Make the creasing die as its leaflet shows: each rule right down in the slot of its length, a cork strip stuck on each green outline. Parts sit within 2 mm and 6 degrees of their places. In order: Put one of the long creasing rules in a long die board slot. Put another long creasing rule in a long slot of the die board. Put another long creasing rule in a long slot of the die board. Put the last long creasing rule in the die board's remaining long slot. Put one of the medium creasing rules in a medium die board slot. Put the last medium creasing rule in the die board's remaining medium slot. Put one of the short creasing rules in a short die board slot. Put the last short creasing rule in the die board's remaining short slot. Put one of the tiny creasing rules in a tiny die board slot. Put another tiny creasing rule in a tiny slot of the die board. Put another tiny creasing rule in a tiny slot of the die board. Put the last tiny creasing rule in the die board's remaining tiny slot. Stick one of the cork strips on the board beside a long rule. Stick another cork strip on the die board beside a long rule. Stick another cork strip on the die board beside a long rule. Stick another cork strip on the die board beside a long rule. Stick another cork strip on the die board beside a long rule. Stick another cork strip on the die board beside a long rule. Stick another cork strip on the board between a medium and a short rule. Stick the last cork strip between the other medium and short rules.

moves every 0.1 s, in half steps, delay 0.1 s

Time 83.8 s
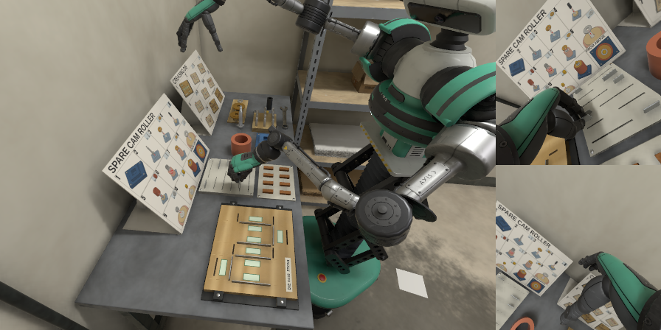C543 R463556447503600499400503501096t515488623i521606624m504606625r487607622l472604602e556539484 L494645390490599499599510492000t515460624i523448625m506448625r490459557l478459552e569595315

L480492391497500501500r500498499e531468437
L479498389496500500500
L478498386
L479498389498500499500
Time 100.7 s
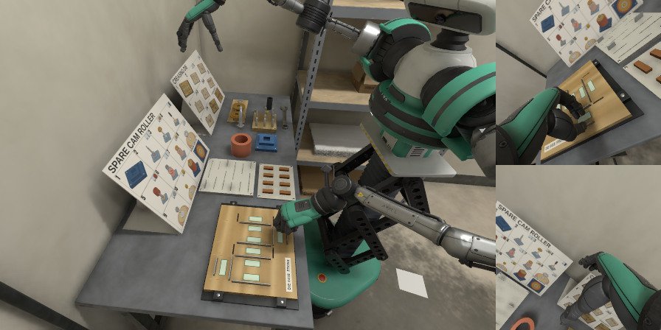C543 R463556447503600499400503501096t515488623i521606624m504606625r487607622l472604602e556538484 L531648344493600495600507498011t515466624i523440626m507440625r490460562l478460556e606573280

L469494597502502501500r500500502e426566546
L466496605501502503500r500500502l500500502e422566558
L465500607501502503500r500500502e422564568
L465498607l501500501
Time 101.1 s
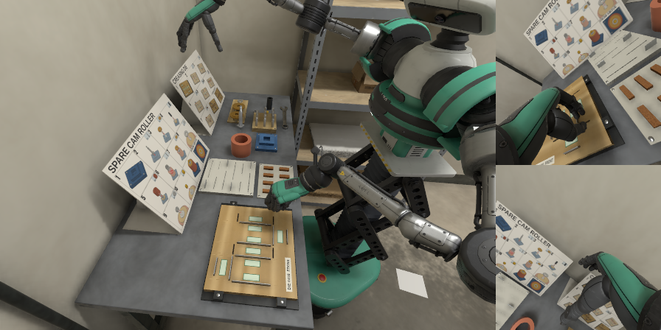C543 R463556447503600500400503501096t515488623i521606624m504606625r487607622l472604602e556539484 L526645360492600496600508497011t515466624i523440626m507440625r490460564l478460558e593584288

L467500607499504502500
L467498607
L465500607501504503500e437534589
L465500607e443524592
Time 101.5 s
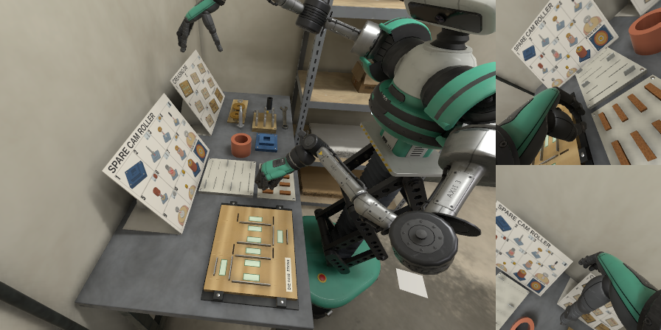C543 R463556447503600500400503501096t515488623i521606624m504606625r487607622l472604602e556538484 L519645381492600496600508495011t515466624i523440626m507440625r490460566l479460559e578595305

L465500607e449520594
L468498605502502501500e456516597
L467500601e464510591
L471504592501502503500e473506586
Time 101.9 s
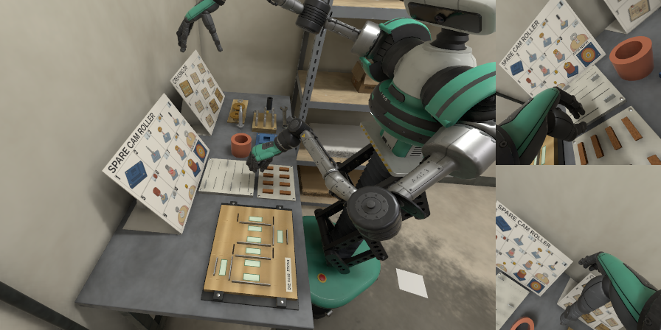C543 R463556447503600499400503501096t515488623i521606624m504606625r487607622l472604602e556539484 L511645406491600497599508494011t515466624i523440626m507440625r490460566l479460559e567599324

L476516572501502503500e484506569
L485530550e494510549
L492536527e502510527
L496534509
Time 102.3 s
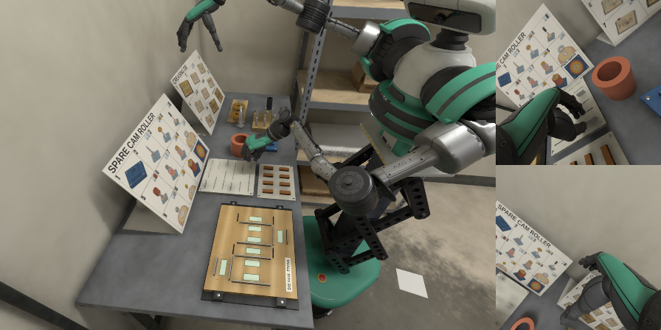C543 R463556447503600499400503501096t515488623i521606624m504606625r487607622l472604602e556539484 L506648421491600497599509493011t515466624i523440626m507440625r490460566l479460559e563601339

L499524502
L501518498
L500510500
hold
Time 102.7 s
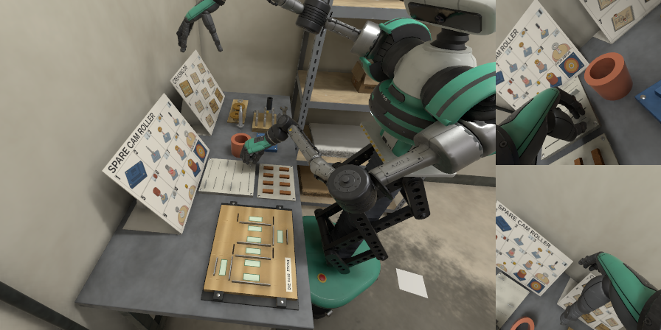C543 R463556447503600499400503501096t515488623i521606624m504606625r487607622l472604602e556538484 L506654423491600497599509493011t515466624i523440626m507440625r490460566l479460559e564602341

hold
hold
hold
L501502498502500501500t500495500i500506500m499506500
L500506500
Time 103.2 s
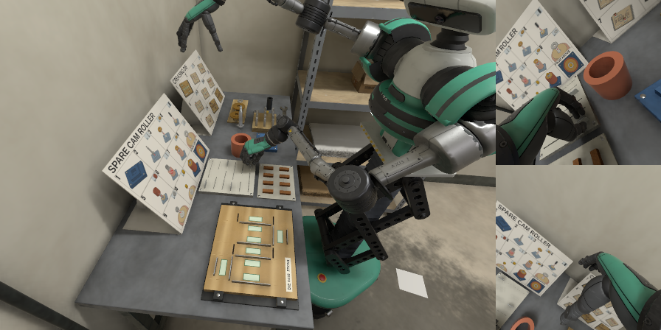C543 R463556447503600499400503501096t515488623i521606624m504606625r487607622l472604602e556538484 L506654423490600497599509493011t515466624i523440626m507440625r490460566l479460559e564602341

Lt500495500i500507500m500506500
Lt500495500i500506500m500505500
Lt500497500
Lt500494498i499504498m500503498r500500499
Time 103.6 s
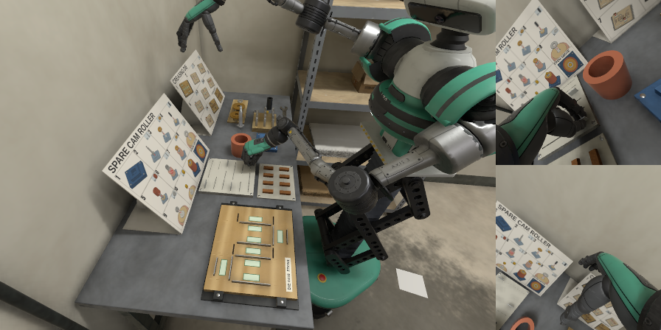C543 R463556447503600499400503501096t515488623i521606624m504606625r487607622l472604602e556538484 L505655423490599498599510493000t515461625i524447626m506447626r490460566l479460559e565603341

Lt501487495i498506497m499505496r500500497l500500497
Lt502481492i498507496m499507495
Lt502483493r500500497
Li498509497m500509496r500500497l501500498
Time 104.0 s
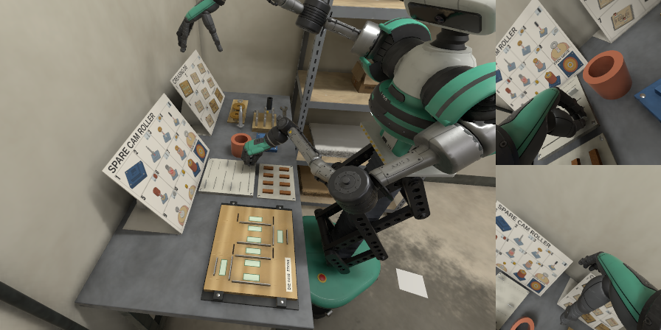C543 R463556447503600499400503501096t515488623i521606624m504606625r487607622l472604602e556538484 L505655423490600498599510493000t515459624i524447625m506447625r490460563l479460557e565603341

Lt502484494i498510497r500500497l501499498
L500498500r500500497l500499498
L500496500
L500492500t502483493r500499497l500500498
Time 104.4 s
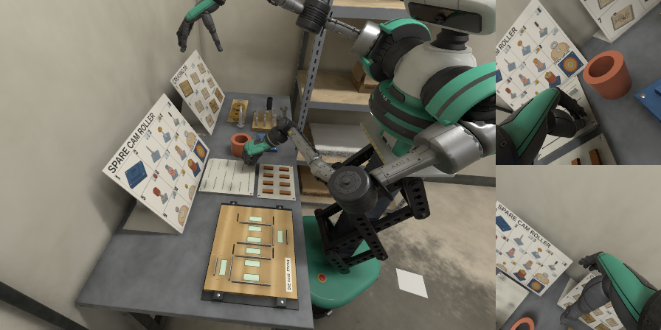C543 R463556447503600499400503501096t515488623i521606624m504606625r487607622l472604602e556538484 L505655423490599498599510493000t515460624i524448626m507448625r490460560l479459554e565603341

L500490500
L501484498l500499498
L501478498
L499466491r499499499l500499499
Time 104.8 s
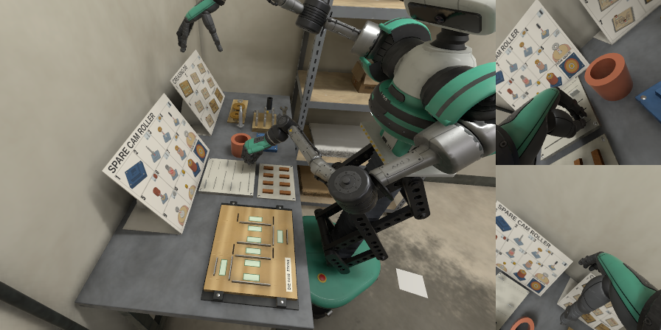C543 R463556447503600499400503501096t515488623i521606624m504606625r487607622l472604602e556538484 L505653422490599498599510493000t515460624i524448626m507448625r491459557l478459552e565602341

L496454477
L494452450
L489464423498500499500r500498499l500500499e503478431
L485482400e514476415
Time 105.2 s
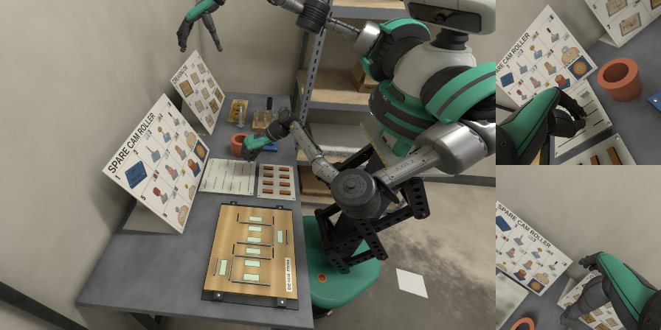C543 R463556447503600499400503501096t515488623i521606624m504606625r487607622l472604602e556538484 L505645418490599498599510493000t515460624i524448626m507448625r490458556l478458552e564600336

L483494388496500499500e522478410
L485498385496500500500e530480411
L484500382496500500500e535478415
L483500384e540472419
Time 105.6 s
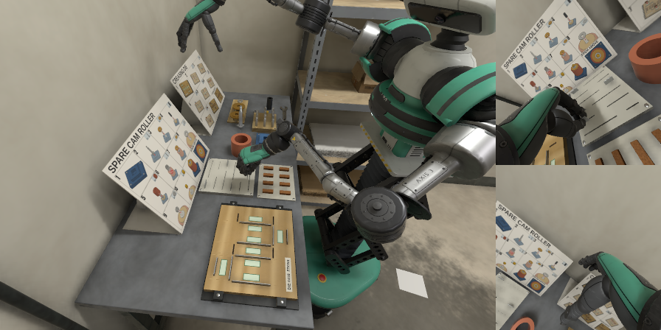C543 R463556447503600499400503501096t515488623i521606624m504606625r487607622l472604602e556539484 L502643396490599496599510493000t515460624i524448626m507448625r490457556l478458551e568596318

L483500384496500499500e542468424
L485498385496500500500e542468431
L485500383496500500500e544468436
L483500384496500500500e544466442
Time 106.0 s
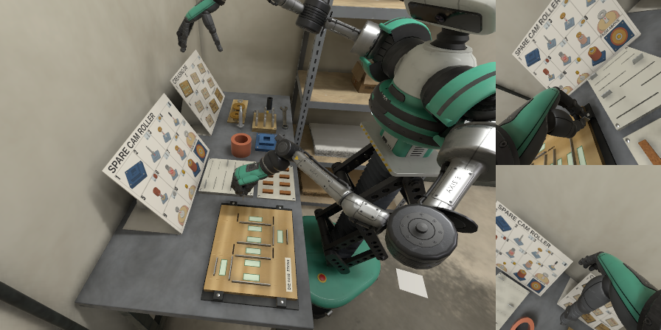C543 R463556447503600499400503501096t515488623i521606624m504606625r487607622l472604602e556538484 L498643370489599493599510492000t515460624i524448626m507448625r490457556l478458551e576590303

L481498383
L482498386497500501500
L485500389496500500500
L486506402
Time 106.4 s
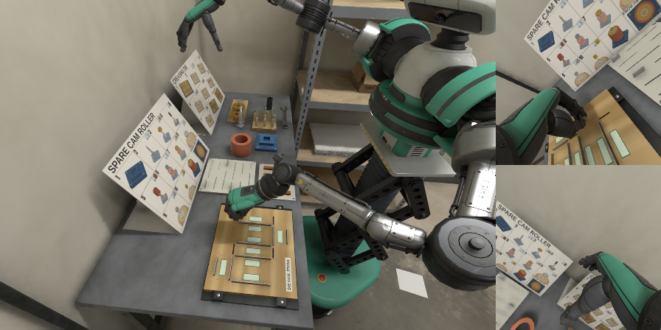C543 R463556447503600499400503501096t515488623i521606624m504606625r487607622l472604602e556538484 L495643347489599491599510492000t515460624i524448626m507448625r490457556l478458551e585583292

L488516420t503482493
L493526446
L498530471
L500528489
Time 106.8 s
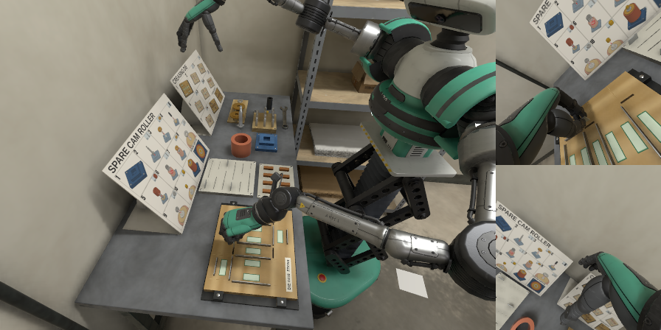C543 R463556447503600499400503501096t515488623i521606624m504606625r487607622l472604602e556538484 L493646332489599490599510492000t516460624i524448626m507448625r490457556l478458551e590580288

L501522498
L500514500
hold
hold
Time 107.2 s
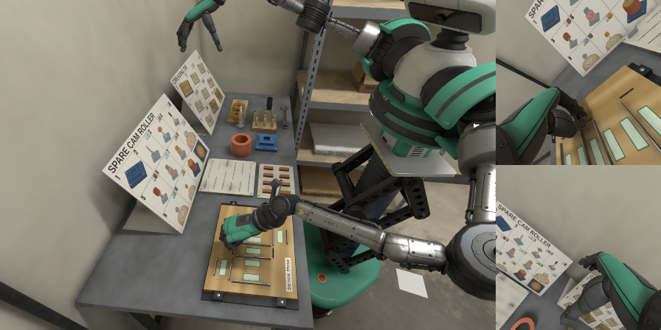C543 R463556447503600499400503501096t515488623i521606624m504606625r487607622l472604602e556538484 L493650332489599490599510492000t516460624i524448626m507448625r490457556l478458551e591581288

hold
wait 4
L499500502497496501500
L497502503496494500500
L497504503
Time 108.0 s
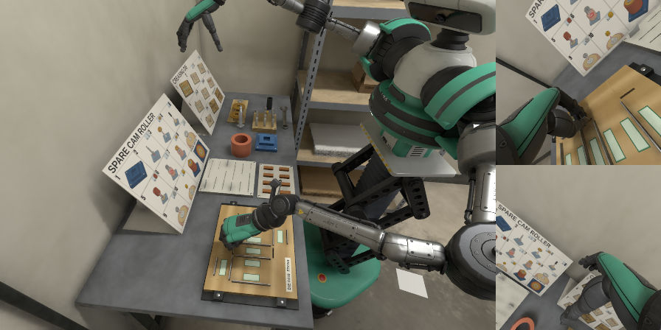C543 R463556447503600499400503501096t515488623i521606624m504606625r487607622l472604602e556538484 L492650331489599489599510492000t516460624i524448626m507448625r490457556l478458551e590582289

L498504499
L500504500
L500504500
L500504500
